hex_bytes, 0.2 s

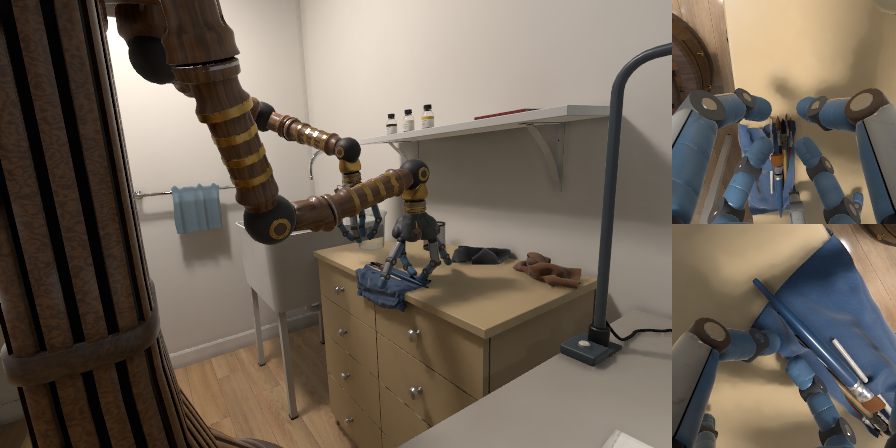R 209 330 917, 1 100 1, -55 0 83, 16, tips 0 -19 175, 133 0 168, 0 16 173, -131 0 169. L 65 249 1111, 9 99 5, 26 -7 96, 40, tips 0 30 179, 30 0 179, 0 -30 179, -30 0 178. Base. Camera 494, -1 18 98, 100 7 0

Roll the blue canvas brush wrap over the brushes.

80B80F804800800800EBA8008008007C68008257FB7EE80183B800829800800800800800800CAE800800800800800800800800800800800800800800800
